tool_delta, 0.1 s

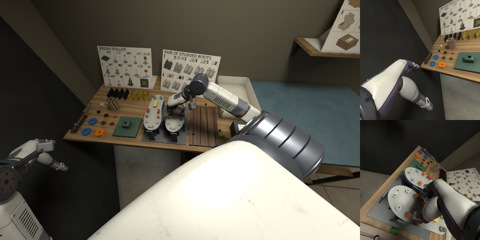R -25 513 411, 1 100 1, -99 1 14, 29, tips 15 16 124, 15 78 125, 6 43 74, -10 41 66, -22 39 60. L -436 420 146, -5 98 20, 69 17 -70, 96, tips 15 12 123, 21 -106 124, 4 -106 125, -13 -107 122, -28 -104 102. Base. Head -40 54. Camera 672, 0 81 58, 100 0 0

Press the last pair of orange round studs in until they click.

R500500504500501500501t500500500i501501500m500500500r500500499l500500500 L500501499500500500500 B500500500
